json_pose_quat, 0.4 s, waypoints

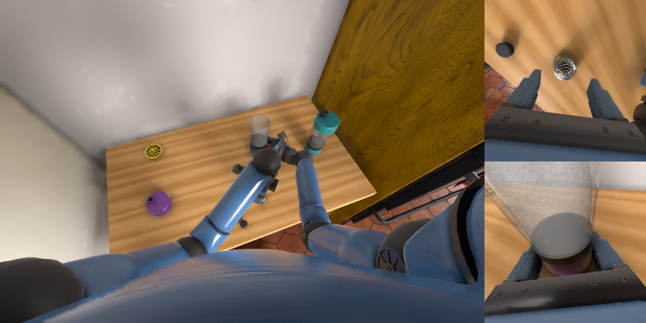R 616 -129 20, 64 68 -37, 73 -69 0, 74. L 369 -104 88, 2 -2 -100, 85 -53 3, 75. Base. Camera 97 -6 795, 49 -5 -87, -9 -100 0
{"right": {"position": [0.616, -0.129, 0.020], "rotation": [0.223, -0.759, -0.326, -0.517], "gripper": 0.074}, "left": {"position": [0.369, -0.104, 0.088], "rotation": [0.015, 0.875, 0.483, 0.003], "gripper": 0.075}, "base": [0.000, 0.000, 0.000]}

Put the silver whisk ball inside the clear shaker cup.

{"right": {"position": [0.616, -0.129, 0.021], "rotation": [0.226, -0.758, -0.331, -0.515], "gripper": 0.065}, "left": {"position": [0.369, -0.105, 0.057], "rotation": [0.018, 0.877, 0.480, 0.004], "gripper": 0.062}}
